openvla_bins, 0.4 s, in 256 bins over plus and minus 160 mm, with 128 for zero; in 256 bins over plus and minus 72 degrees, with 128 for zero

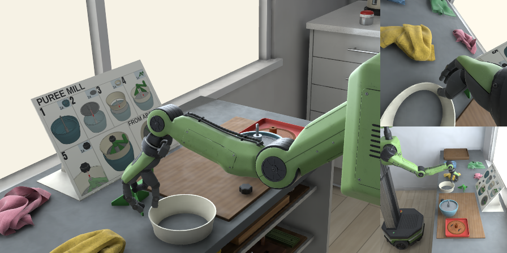R -104 188 1338, 27 89 36, -96 21 21, 20, tips 15 29 124, 24 64 125, 6 64 125, -10 40 66. Base. Camera 764, -5 -92 -40

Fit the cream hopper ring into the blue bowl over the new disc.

134 145 135 128 129 129 24 128 130 128 128 124 128 128 125 128 128 128 128 128 128 128
